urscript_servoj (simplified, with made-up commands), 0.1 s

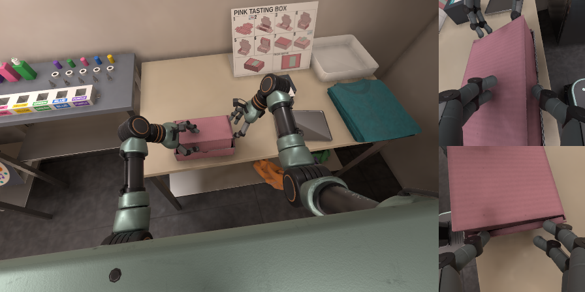R joints 27 0 72 30 -97 13, 558 -128 88, 0 48 -87, 99 -14 -7, 67, tips 0 -39 146, 12 51 148, -12 38 147. L joints 9 -8 93 35 -86 -4, 515 33 109, 22 -67 -71, -95 0 -30, 51, tips 0 36 146, 12 -28 146, -12 -35 147. Torso joints 802. Base. Camera 117 -9 746, 49 -6 -87, -13 -99 0
right: servoj([0.4646, 0.0070, 1.2505, 0.5156, -1.6964, 0.2226])
right: rq_move(120)
right: set_thumb([0.000, -0.039, 0.146])
right: set_index([0.012, 0.051, 0.148])
right: set_middle([-0.012, 0.038, 0.147])
left: servoj([0.1485, -0.1390, 1.6188, 0.6032, -1.4943, -0.0750])
left: rq_move(153)
left: set_thumb([0.000, 0.036, 0.146])
left: set_index([0.012, -0.028, 0.146])
left: set_middle([-0.012, -0.035, 0.147])
set_torso([0.802])
set_base([0.000, 0.000, 0.0000])

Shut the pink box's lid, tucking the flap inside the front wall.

right: servoj([0.4733, 0.0240, 1.3191, 0.5328, -1.7751, 0.2712])
right: rq_move(118)
right: set_index([0.012, 0.049, 0.147])
left: servoj([0.2108, -0.1285, 1.5578, 0.6112, -1.5947, 0.0150])
left: rq_move(139)
left: set_thumb([0.000, 0.040, 0.146])
left: set_index([0.012, -0.033, 0.146])
left: set_middle([-0.012, -0.039, 0.147])
set_base([0.000, 0.000, 0.0001])
